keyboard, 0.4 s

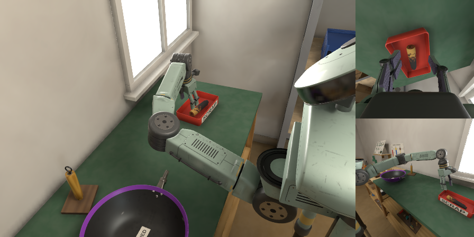R 18 730 1066, 9 95 31, -71 -15 69, 66. Base. Camera 845, -3 62 79, 100 4 0

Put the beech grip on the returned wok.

> a58 r12 s75 k3 e9 j13
